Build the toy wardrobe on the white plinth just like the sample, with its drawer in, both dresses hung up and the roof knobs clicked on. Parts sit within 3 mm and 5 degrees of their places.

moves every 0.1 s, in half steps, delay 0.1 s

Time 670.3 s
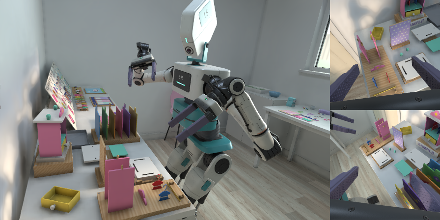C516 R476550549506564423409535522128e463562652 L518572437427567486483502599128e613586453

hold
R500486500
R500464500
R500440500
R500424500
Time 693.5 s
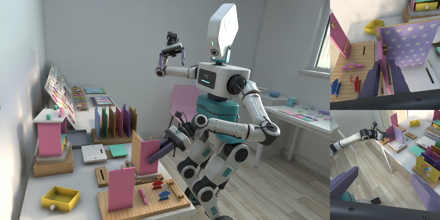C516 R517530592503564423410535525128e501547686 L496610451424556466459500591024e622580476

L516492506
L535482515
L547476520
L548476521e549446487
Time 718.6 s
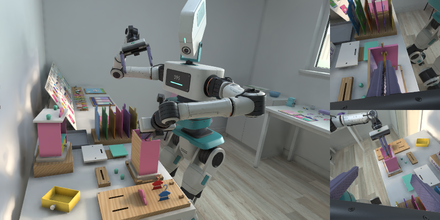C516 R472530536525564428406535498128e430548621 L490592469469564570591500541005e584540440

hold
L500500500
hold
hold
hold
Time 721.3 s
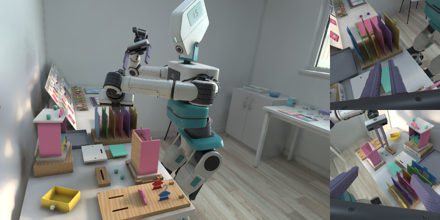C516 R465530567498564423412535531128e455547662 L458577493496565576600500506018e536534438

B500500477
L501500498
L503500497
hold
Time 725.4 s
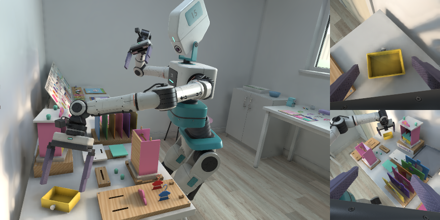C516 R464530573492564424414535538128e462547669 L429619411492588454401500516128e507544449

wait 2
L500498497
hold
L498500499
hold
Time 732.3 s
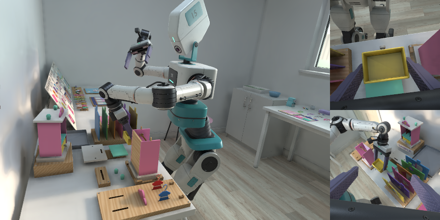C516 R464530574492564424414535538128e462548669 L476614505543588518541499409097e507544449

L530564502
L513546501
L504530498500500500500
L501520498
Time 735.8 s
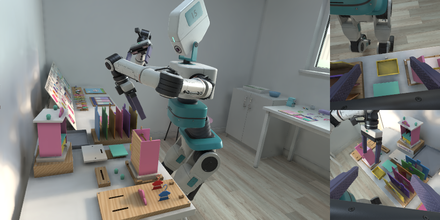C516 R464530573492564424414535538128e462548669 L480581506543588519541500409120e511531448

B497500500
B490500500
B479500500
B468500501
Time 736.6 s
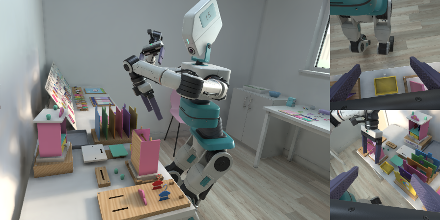C516 R486530578493564424414535538128e481548672 L503581510543588519541500409120e530531451

B436500501
B435500500
B436500500
B439500501
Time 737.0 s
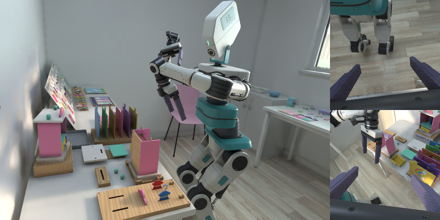C516 R514530583493564424414535537128e508548678 L531581516543588519541500409120e557531457

B444500501
B451500500
B459500500
B469500500
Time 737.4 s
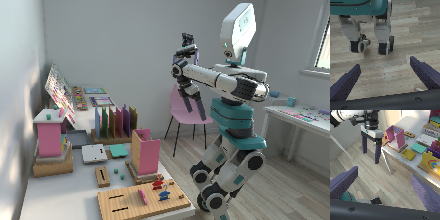C516 R536530588493564424414535537128e533548683 L552580520543588520542500409120e582531462

B479500500
B490500500
hold
hold
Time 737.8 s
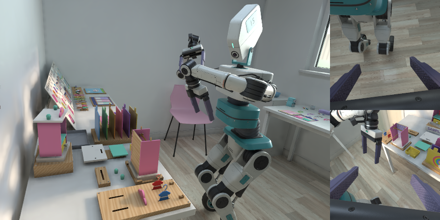C516 R546530590492564424414535537128e543548685 L562580522543588520542500409120e592531464

L493506502504488493460 B500500500
L488508505509474487460
L479514506513462482460
L471518509517452478460
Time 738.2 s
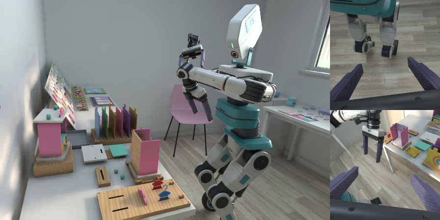C516 R545530590493564424414535537128e542548685 L560582523546584529553501415098e592533464

L465518509520446477460
L464518508521446479460
L462518510523446483460
L460518510525444487460e538526478
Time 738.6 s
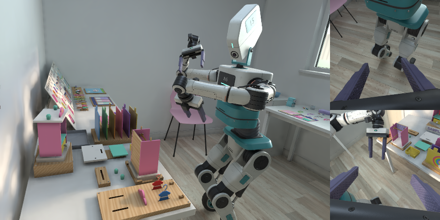C516 R545530590493564424414535537128e542548685 L553585525543572555579500439078e595540461

L457518507525442490474e548522476
L454520504525442493500e552526477
L452520503522442496500e557524478
L451520502520442499500
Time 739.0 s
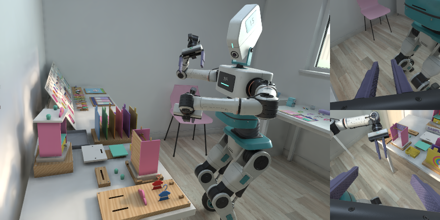C516 R545530590493564424414535537128e542548685 L544590526519556581598500478030e604546456

L450522499520440502500
L449522498519440503500
L449522495513438503500
L447522494509438505500
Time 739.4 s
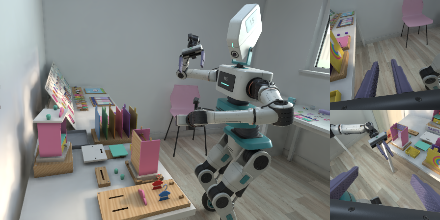C516 R545530590493564424414535537128e543547685 L532594526480543588597499523030e618550452

L447524491506438505500
L451526489503440503500
L461522490500450500500
L470516492499460502500
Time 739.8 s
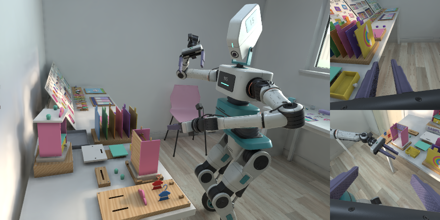C516 R545530590493564424414535537128e543547685 L520601524438538568574499568030e628551451

L474514493499466502500
L474512496500466500500
L471512493500464497500e449456503
Re500500500 L469518486497460495500e442466508
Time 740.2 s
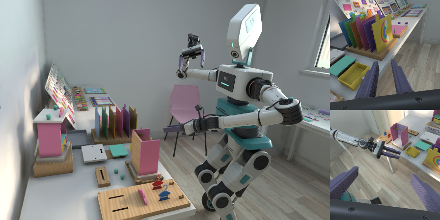C516 R545530590493564424414535537128e543547685 L514603523422538549553499585030e625547451

L470526482495456493500e436488513
L466530481495448490500e418498521
L462532480496440486500
L465532480498438485500
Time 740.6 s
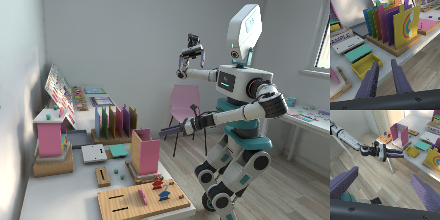C516 R545530590493564424414535537128e542548685 L507609519412544518519499598030e610543454

L467532479499438483500
L469530481500440484500
L474526488502448486500
L481518491502460489500
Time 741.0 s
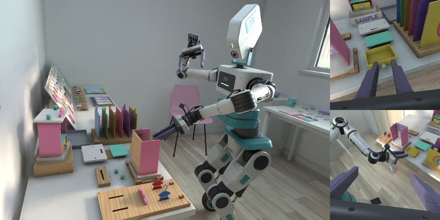C516 R545530590493564424414535538128e542547685 L500616515419555479475500597030e586545467

L488512495502472491500
L494506498
hold
hold
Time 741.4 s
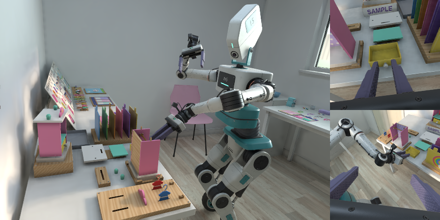C516 R545530590493564424414535537128e542547685 L498618514427559467459500591030e577547475

L500500500500500500500
L497506500
L490524496
L484540491
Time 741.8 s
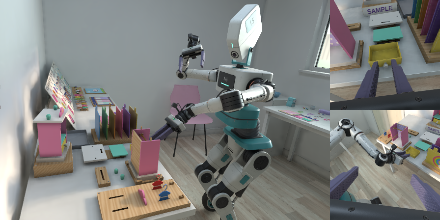C516 R545530590493564424414535537128e542548685 L497619514427559466459500591030e577547475

L482542490
L484536494502500501500e492516512
L487530494
L490524496
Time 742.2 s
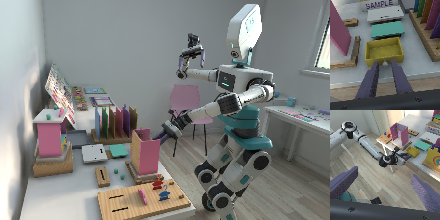C516 R545530590493564424414535537128e542547685 L494627512427559466458500591030e576551477

L494512498
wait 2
L500500500500500500470
hold
L500500500
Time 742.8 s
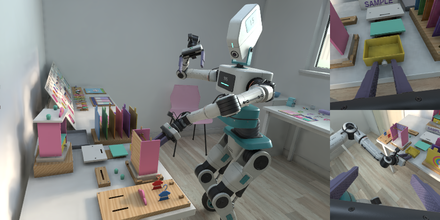C516 R545530590493564424414535537128e543547685 L492630511426559467459500591030e576553478

hold
hold
hold
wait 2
L500484500
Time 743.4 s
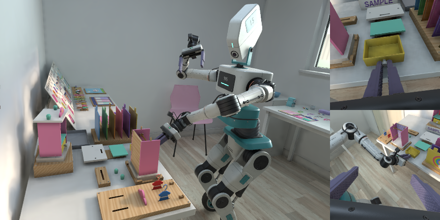C516 R545530590493564424414535537128e543547685 L492630511426559467459500591012e576553478

L502466501
L513458509
L527458518
L548456521
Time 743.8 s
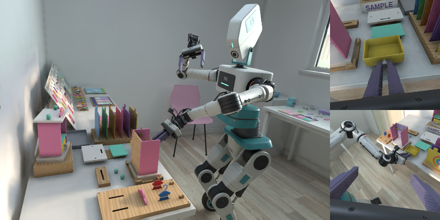C516 R545530590493564424414535537128e543547685 L494625512426559467459499591011e576550477

L566456516
L576464498
L576474474e541478459
L570486447
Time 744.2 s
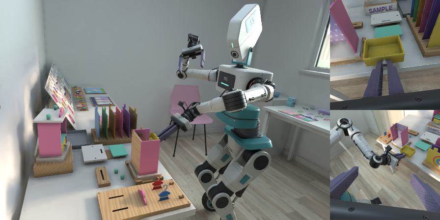C516 R545530590493564424414535537128e543548685 L507615515426559467459500591011e581546472

L563496428
L550508413
L534516407
L518524410e597512460
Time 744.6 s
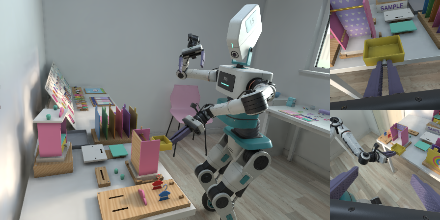C516 R545530590493564424414535537128e543548685 L520614503426559467459499591011e598544460

L507528416e583518472
L501524432e557510484
L497518455
L496508478
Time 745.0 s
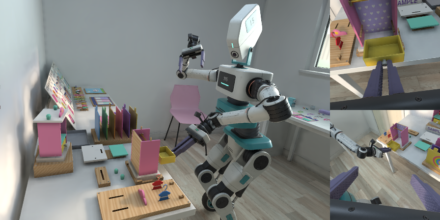C516 R545530590493564424414535537128e542548685 L523620482426559467459500591011e615546453

hold
hold
hold
hold
L500500500
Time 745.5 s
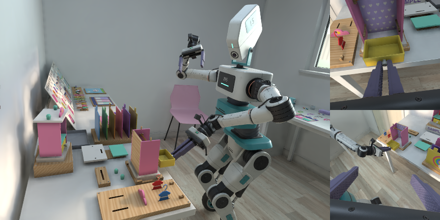C516 R545530590493564424414535537128e542548685 L522621479426559467459500591011e617546452

L494502498
L487506494499502502500
L477508490
L471508488
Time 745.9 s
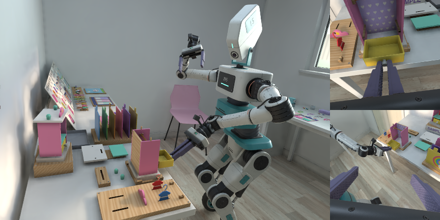C516 R545530590493564424414535537128e542548685 L521622478426559467459500591011e616546453

L467504487
L464502484
L461500481
L462500483
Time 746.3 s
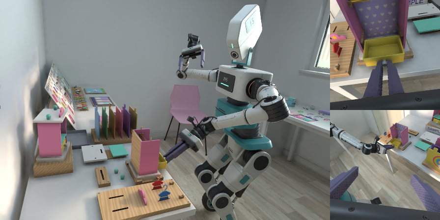C516 R545530590493564424414535537128e542548685 L513623475426558467459500591011e612546454

L464500484
L464500484
L469502486
L480504490
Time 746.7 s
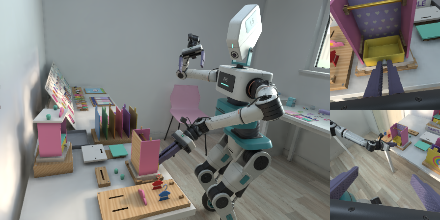C516 R545530590493564424414535537128e542548685 L504623471426558467459500591011e608546455

L490504496
hold
L500502500
hold
hold
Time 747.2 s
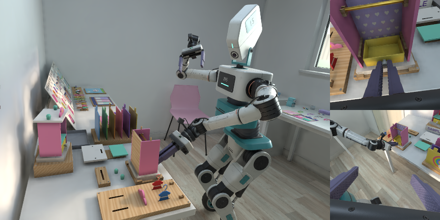C516 R545530590493564424414535537128e542548685 L502624470426558467459500591011e606546456

hold
hold
hold
hold
L501502498500500500517
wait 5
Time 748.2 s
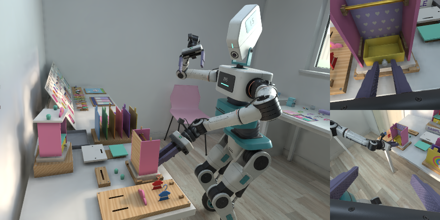C516 R545530590493564424414535537128e542548685 L503624470426558467459500591028e606547456

hold
hold
hold
L499498502
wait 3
L518486510
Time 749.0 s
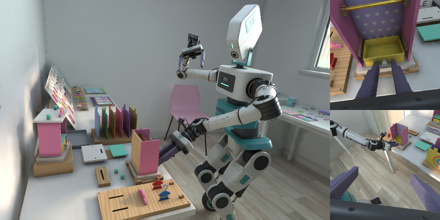C516 R545530590493564424414535537128e542548685 L503624470426558467459500591028e606547456

L534474519e525486490
L536474529e517486493
L525482541500500500540
L504486565500500500540
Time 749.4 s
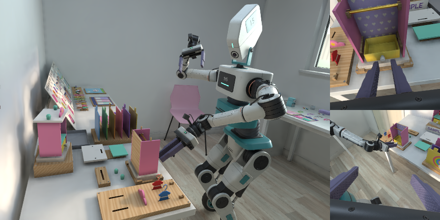C516 R545530590493564424414535537128e542548685 L509619476426558467460500591028e609545455

L486488586500500500540
L469492596500500500540
L454494592500500500540
L437496583499498502540e405504563
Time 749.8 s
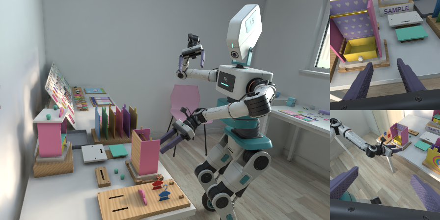C516 R545530590493564424414535537128e542548685 L505617494425558467460500592068e598545460

L423498573499500502540e412498567
L410502551500500500540e430502561
L401506531500500500540
L401510506500500500540
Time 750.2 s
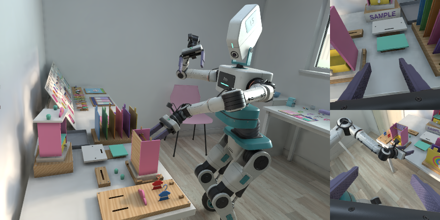C516 R545530590493564424414535537128e542548685 L487617508426558466459500591075e579546474

L407512490500502500540
L428510482500502500521
L452506482
L475502489
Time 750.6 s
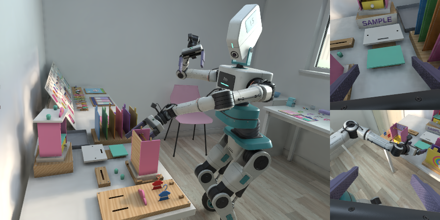C516 R545530590493564424414535537128e542547685 L469619506426558466459501591128e571549484

hold
hold
hold
hold
hold
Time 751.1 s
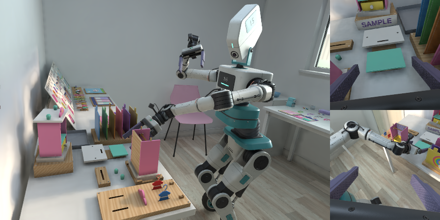C516 R545530590493564424414535537128e542548685 L467620505426558466459500591128e570550485

hold
L494520495
L488536492502500501500
L487538494
L488532495
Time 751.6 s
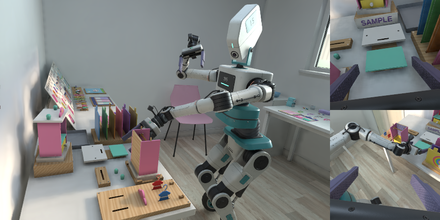C516 R545530590493564424414535537128e542548685 L466624504425558467459500591128e570552486

L491526495
L493522496
L494514498
hold
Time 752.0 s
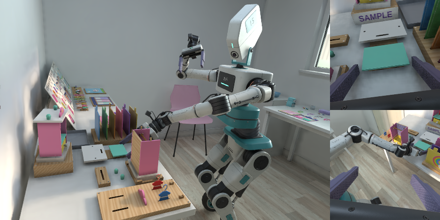C516 R545530590493564424414535537128e542548685 L463630503425557467459500591128e569556488

hold
L500500500500500500469
hold
hold
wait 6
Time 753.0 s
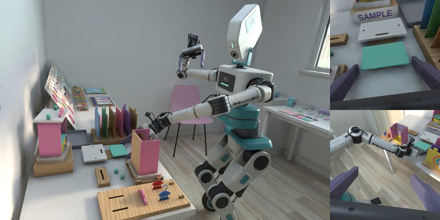C516 R545530590493564424414535537128e542548685 L463630503425558467459500591127e569557488

hold
hold
hold
L500482500
L503466500
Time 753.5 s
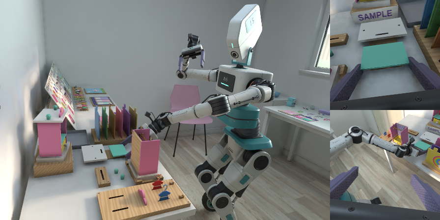C516 R545530590493564424414535537128e542548685 L463630503425558467459500591111e569557488

L519466503
L537472509e515474473
L562474514e516474469
L581476520500498500500
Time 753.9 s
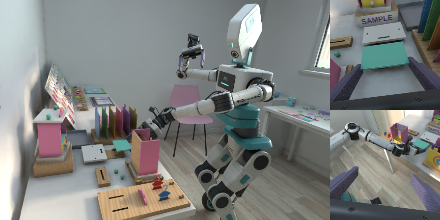C516 R545530590493564424414535537128e543547685 L469623504425557467459500591111e571552484

L592478525498496499500
L595474528500496500500
L598476525500496500500
L597478516
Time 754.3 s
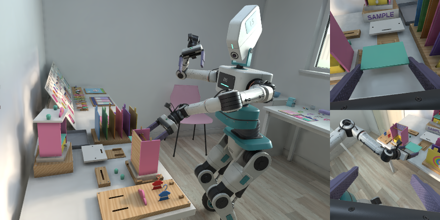C516 R545530590493564424414535537128e542548685 L490617510425557466458499591111e576548477

L595480504498496499500
L591484487e533486468
L578490462498496499500
L561496439
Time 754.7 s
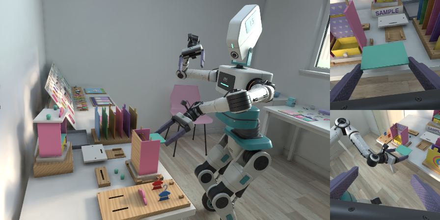C516 R545530590493564424414535537128e542548685 L510613509426557464456500590111e583546470

L544506419501496498500
L529510406
L516512403
L508512409
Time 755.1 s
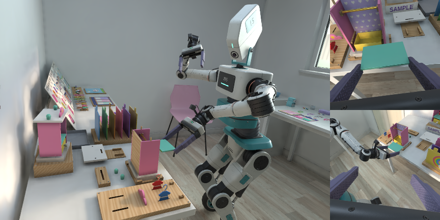C516 R545530590493564424414535537128e542548685 L519614491427558463454500589111e600544458

L504512429
L501508450e535492488
L498504475e514494496
L499500492
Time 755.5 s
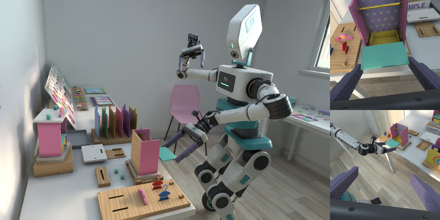C516 R545530590493564424414535537128e542548685 L519616477427558463454500589111e614544453

hold
hold
L489500501499500502500
L477502501
